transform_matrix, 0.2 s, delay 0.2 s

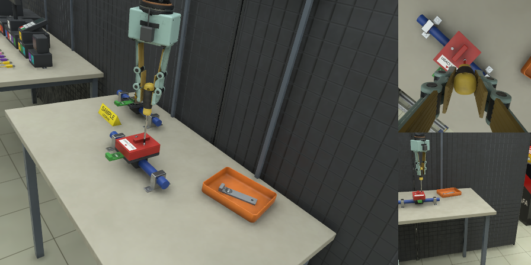R 932 -216 275, 0 0 -100, 68 -73 0, 32. Base. Camera 526 -1027 651, 54 70 -47, 83 -53 16
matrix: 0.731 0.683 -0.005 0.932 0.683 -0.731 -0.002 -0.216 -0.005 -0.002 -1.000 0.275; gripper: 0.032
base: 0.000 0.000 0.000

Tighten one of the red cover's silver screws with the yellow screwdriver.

matrix: 0.153 0.988 -0.003 0.933 0.988 -0.153 -0.004 -0.216 -0.005 -0.002 -1.000 0.275; gripper: 0.023
